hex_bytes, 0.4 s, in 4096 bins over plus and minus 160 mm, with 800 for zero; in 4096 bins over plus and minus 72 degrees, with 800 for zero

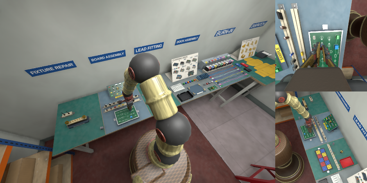R -74 860 446, 1 100 1, 38 0 -93, 8. Base. Camera 1741, 0 79 61, 100 0 0

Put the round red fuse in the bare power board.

4C2A83812800800800F60800800800
